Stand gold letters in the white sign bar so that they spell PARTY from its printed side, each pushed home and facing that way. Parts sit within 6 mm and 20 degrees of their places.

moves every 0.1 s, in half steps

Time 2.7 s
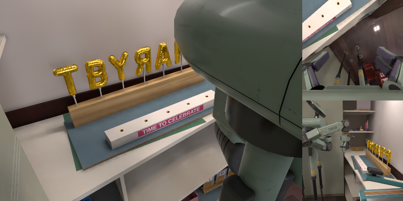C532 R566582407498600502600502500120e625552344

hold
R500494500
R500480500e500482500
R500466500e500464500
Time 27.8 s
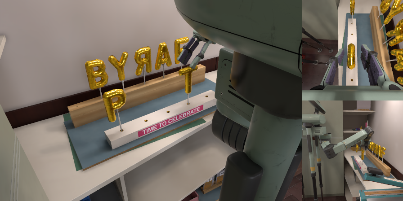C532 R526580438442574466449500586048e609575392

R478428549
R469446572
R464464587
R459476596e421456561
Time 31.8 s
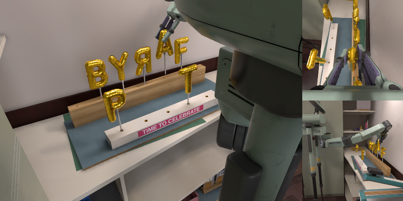C532 R505569471443575466449500586024e573558416

R515500416e588522459
R491514406
R462520410
R437526415
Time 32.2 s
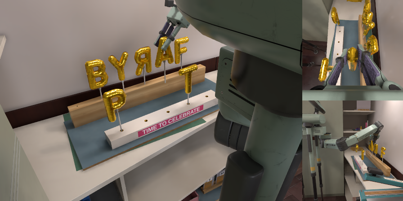C532 R502572452443575466449500586024e588563410

R426526421
R422526428
R423526430
R426528425e496510503
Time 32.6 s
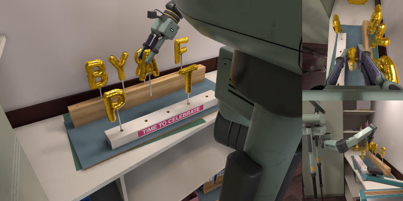C532 R487577437443575466449500586024e589567409

R435526421
R455522415
R479516416
R505514427
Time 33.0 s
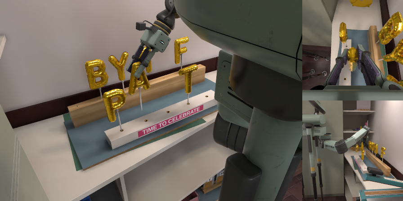C532 R480581419443575466449500586024e592569408

R521512439
R522514460
R513514478
R504510493
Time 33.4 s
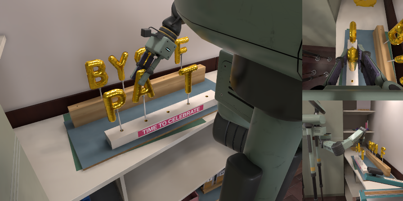C532 R484584412442574466449500586024e598572404

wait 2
R500500500
hold
R500504500
R502506501
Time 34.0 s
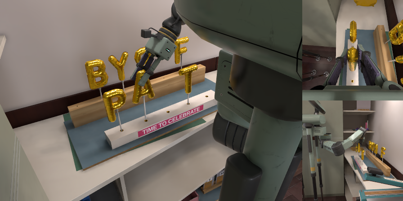C532 R484585412443574466449500586024e598572404

R502508501
R499510502
R499512502
R500512500
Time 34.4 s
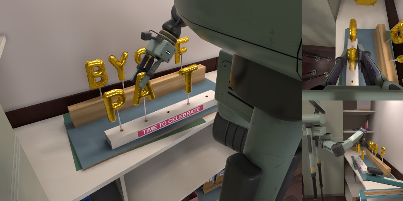C532 R484587412443574466449500586024e598574403

R501512498
R500512500
R500512500
R500512500
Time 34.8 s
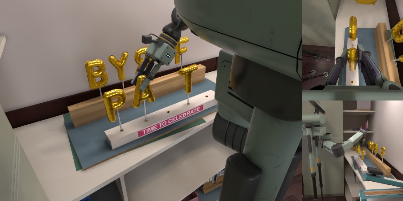C532 R484589412442574466449500586024e598575403

R500512500
R500512500
R500512500
R500512500
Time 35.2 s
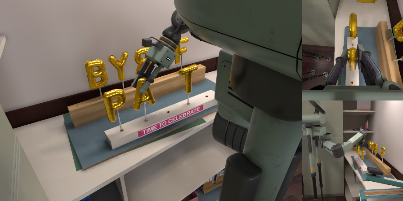C532 R484592412443574466449500586024e599576403

R500512500
R500512500
R500512500
R500512500
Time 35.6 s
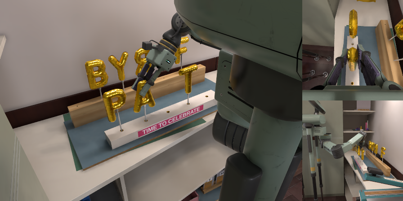C532 R484594412442574466449500586024e599578403

R500514500
R500518500
R499502502500500500500
hold
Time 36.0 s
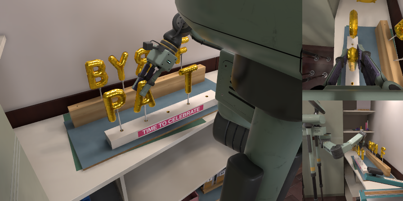C532 R484594412442574466449500586024e599579402

hold
R500502500501500498500
hold
hold
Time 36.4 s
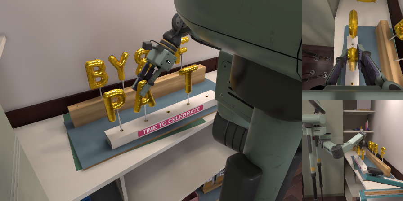C532 R484594412442574466449500586024e599578402

R500502500501500498513
hold
hold
hold
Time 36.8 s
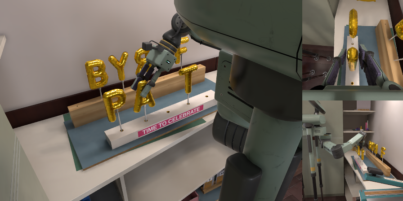C532 R484594412443574466449500586037e599578403

R500498500500500500503
R500490500
R500480500500500500505
R500456500
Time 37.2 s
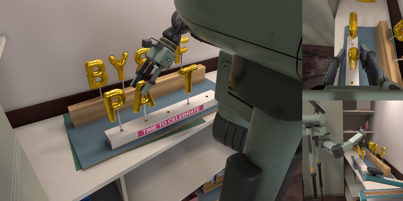C532 R484591412443575466449500586044e599577403

R500432500500500500506
R496418513
R488418532
R479432556
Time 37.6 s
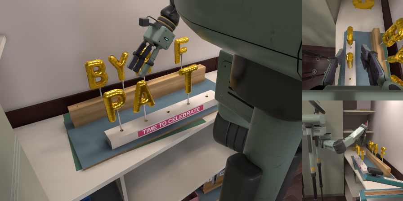C532 R482575416443575466449500586048e595568406

R472450578
R468468591
R464480598500500500503
R464488598
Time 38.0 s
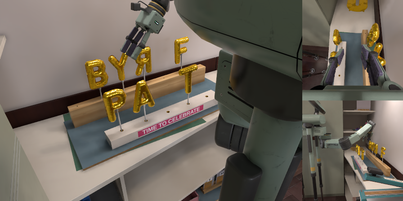C532 R475568435443574465448500586051e582562413

R464494598e429476530
R470498588
R475500573503502499500
R481500551
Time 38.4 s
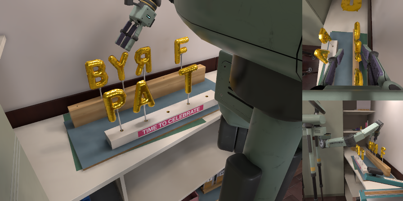C532 R469567451443575465448501586051e567558418

R488502534
R494502517
hold
hold
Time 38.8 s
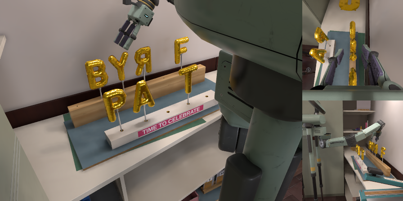C532 R467567454443575466449500586051e563557419

R502500501
R502500501500500500497
R498510499
R493522496500500500494
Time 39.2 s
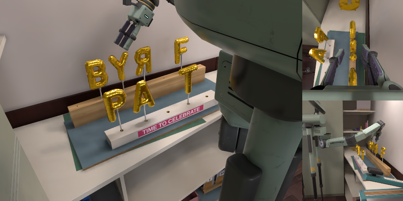C532 R467568454443575466449500586048e563558419

R487542494
R484558492500500500497
R484562492
R484552492
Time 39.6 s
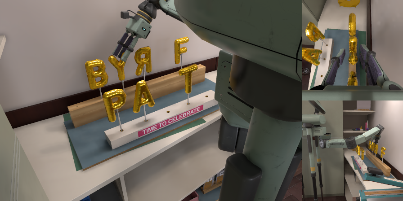C532 R464580453443575466449500586042e565564420

R489536495
R493524496
R497512496
hold
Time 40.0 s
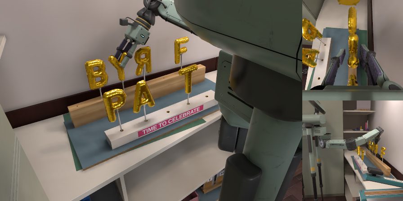C532 R463584452443575466449500586042e565567420

R500500500
R499500502500500500472
hold
R500500500
hold
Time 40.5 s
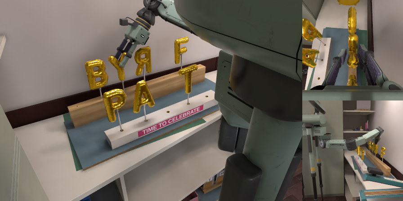C532 R463584452443575466449500586034e565567420

hold
hold
hold
hold
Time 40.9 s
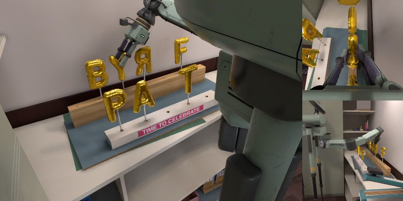C532 R463584452443575466449500586024e565567420

hold
R500488500
R500474500
R500452500
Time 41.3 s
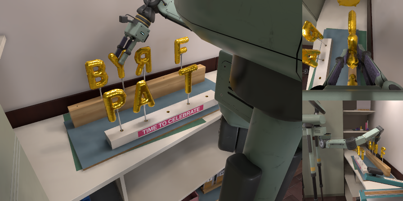C532 R463580452443575466449500586024e565566420

R501434498
R512438481
R526458457
R552482445
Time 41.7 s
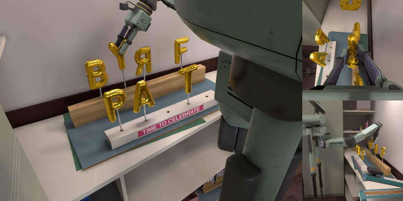C532 R466570446443575467449500586024e567560419

R579498450
R601512472
R609518501e573518465
R613522525e561520468
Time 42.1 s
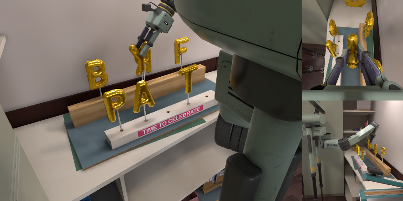C532 R487572443443575467449499586024e584564412

R612522535e547518472
R611522542
R609520541
R611520542
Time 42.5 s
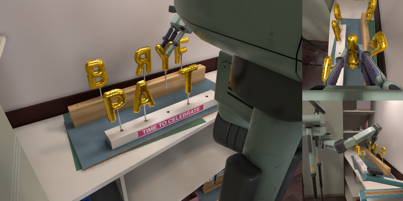C532 R510576452443574466449500586024e593567407

R607522540e525498481
R608522538e529480474
R610520535e528466471
R607518518e530466466
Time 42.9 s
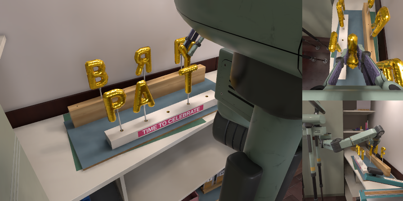C532 R532580460443574466449500586024e598565402

R603518495e539470457
R580514468e547486450
R557512448e553500439
R531514451
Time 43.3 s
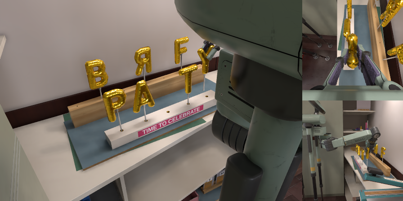C532 R547583453443575467449499586024e608562392

R518516469
R507512486
hold
hold
hold
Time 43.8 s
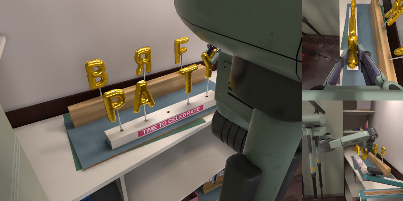C532 R549585451443575466449500586024e611563389

hold
R500502500
R502506501
R502510501
R502512501
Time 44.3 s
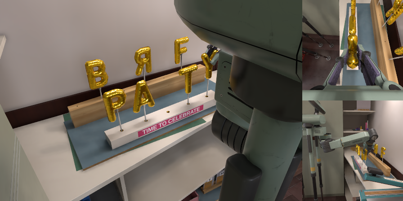C532 R549587451443575466449500586024e612564389

R500512500
R500512500
R499512502
R500512500
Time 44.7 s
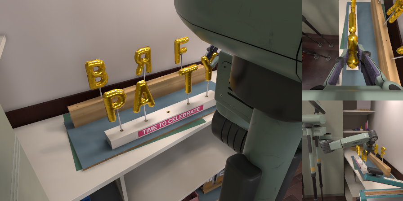C532 R549589451443575466449500586024e612565389

R500512500
R500512500
R500512500
R500512500
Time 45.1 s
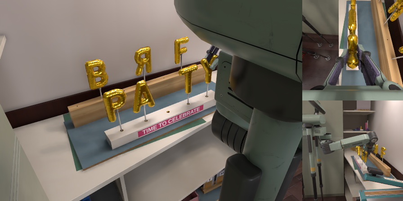C532 R549592451443575466449500586024e612567388

R500512500
R500512500
R500512500
R500510500
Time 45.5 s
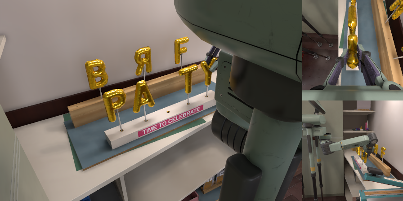C532 R549594451443575466449500586024e612568388

R500510500
R500512500
R500516500
R500518500
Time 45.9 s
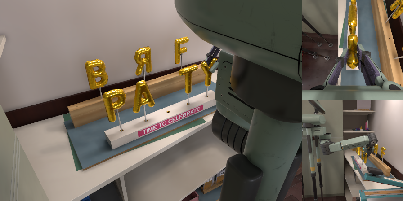C532 R549595451443575466449499586024e613569388

R499502502500500500500
R499502502
hold
hold
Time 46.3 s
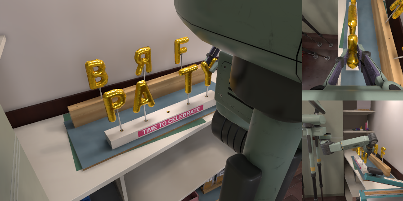C532 R549595451443575466449500586024e612569388

hold
hold
R500502500500500500513
hold
hold
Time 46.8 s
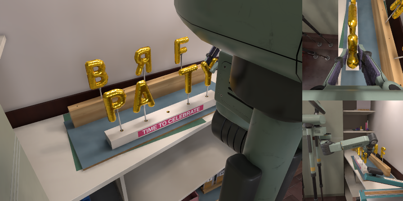C532 R549595451443575466449500586031e613569388

hold
R500500500500502500505
R500490500
R500476500500500500505
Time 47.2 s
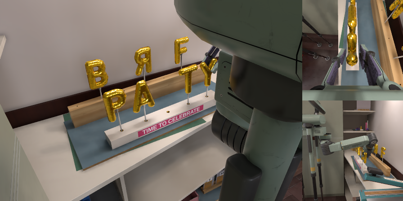C532 R549594451443575466449500586040e613569388

R500450500
R497422501501500498506
R478410505
R450414511502500496500
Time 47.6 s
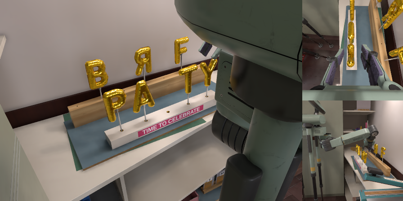C532 R546578451443575467449500586048e610561390

R420438516502500496500e459452538
R399454524503500495500e449456544
R389474525503500495500e443466548
R385486525503500495500
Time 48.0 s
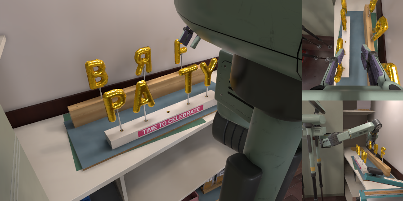C532 R526569455447578468449500586048e600552398

R385492525503500495500
R386496526505500494500
R384496527505500494500
R385498525505502494500
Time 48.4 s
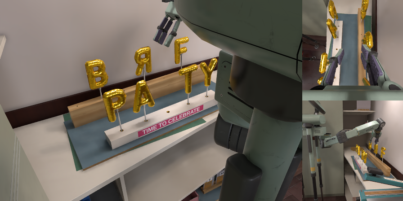C532 R502568460451582470448501586048e584548408

R395498524504502496500
R412498519504500496500
R435498514504500497500
R459500511e467488508
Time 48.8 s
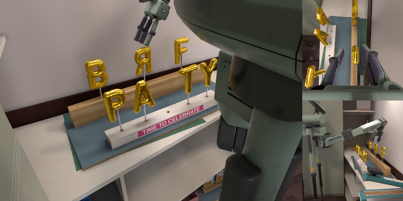C532 R485568463453584471448500586048e569546414

R479500507e483490503
Re496496500
hold
R500502500
hold
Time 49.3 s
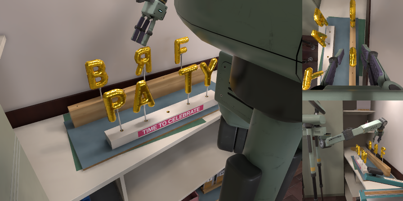C532 R483568464453584472449500586048e567545415

R498508499
R496520498500500500496
R491538496
R487554494500500500494
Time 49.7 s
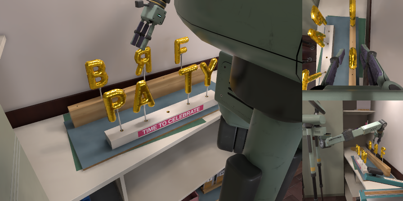C532 R481573463453584472449500586043e568547415

R486560493
R488554492
R492536494
R495524497500500500472
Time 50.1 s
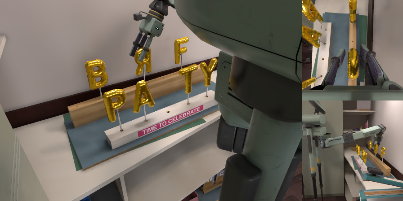C532 R479583461453584472449500586041e570552416

R498512499
hold
R500500500
hold
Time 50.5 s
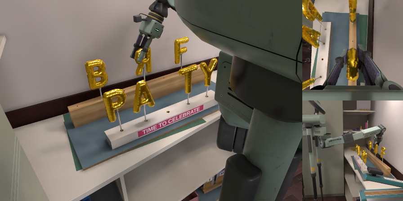C532 R479584461453584472449500586024e570553416

hold
hold
R500492500
R500476500
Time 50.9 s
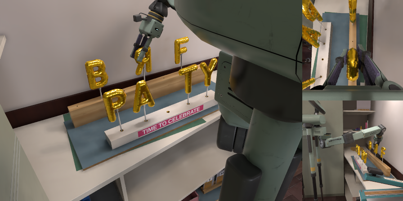C532 R479583461453584472449500586024e570552416

R500454500
R500436500
R508438484
R522456460501502498500
